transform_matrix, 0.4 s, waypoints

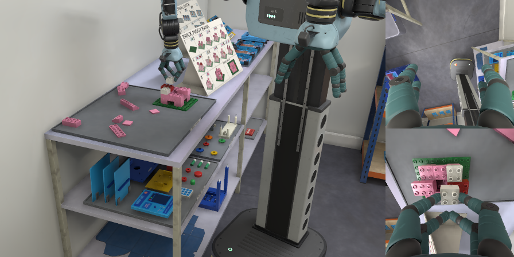R 33 -519 120, -11 -2 -99, 20 -98 0, 25, tips 19 -20 130, 19 21 131, -19 4 126, -19 -6 126. L 505 236 410, 0 0 -100, 0 -100 0, 112, tips 19 66 131, 19 -66 131, -19 -66 131, -19 66 131. Base. Camera 1358 523 728, -73 -51 -45, -58 81 2
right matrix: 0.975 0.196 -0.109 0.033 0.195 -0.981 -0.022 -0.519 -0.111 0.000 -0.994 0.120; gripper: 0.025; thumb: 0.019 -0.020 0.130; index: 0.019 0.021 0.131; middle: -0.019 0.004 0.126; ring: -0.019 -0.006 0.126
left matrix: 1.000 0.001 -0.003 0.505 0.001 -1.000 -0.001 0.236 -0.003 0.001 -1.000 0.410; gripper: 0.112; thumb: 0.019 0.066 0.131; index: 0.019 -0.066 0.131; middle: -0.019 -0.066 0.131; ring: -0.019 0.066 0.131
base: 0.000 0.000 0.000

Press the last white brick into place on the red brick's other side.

right matrix: 0.969 0.218 -0.118 0.003 0.216 -0.976 -0.032 -0.536 -0.122 0.005 -0.993 0.113; gripper: 0.010; thumb: 0.019 0.002 0.121; index: 0.019 -0.014 0.113; middle: -0.019 -0.012 0.115; ring: -0.019 0.011 0.115
left matrix: 1.000 0.001 -0.002 0.505 0.001 -1.000 0.000 0.236 -0.002 0.000 -1.000 0.410
